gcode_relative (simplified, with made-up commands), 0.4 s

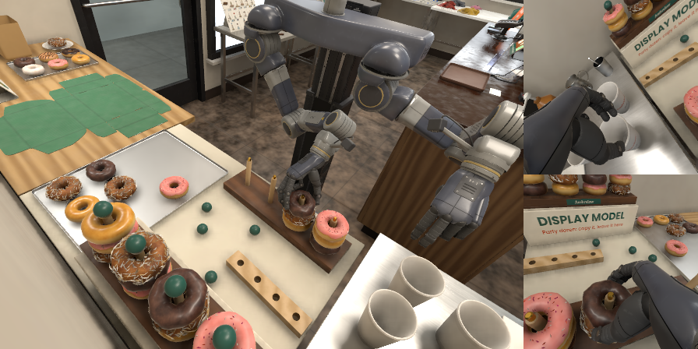R 371 212 114, 31 39 -87, 78 -62 0, 77, tips 15 2 125, 24 93 126, 6 94 126, -10 43 57, -22 41 52. L 375 485 258, 0 0 -100, -100 0 0, 39, tips 15 -20 125, 24 -74 125, 6 -74 125, -10 -40 66, -21 -39 59. Base. Camera 868 415 689, -60 -42 -68, -64 76 9

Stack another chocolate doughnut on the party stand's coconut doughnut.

T1 G91 G1 X-0.4 Y0.8 Z-1.2 A0.0 B0.0 C0.0 S78.2
T1 M100 (thumb) -1.1 -5.8 -0.5
T1 M100 (index) -1.0 4.7 -0.3
T1 M100 (middle) -0.3 4.3 0.0
T2 G91 G1 X0.0 Y0.0 Z0.0 A0.0 B0.0 C0.0 S39.5
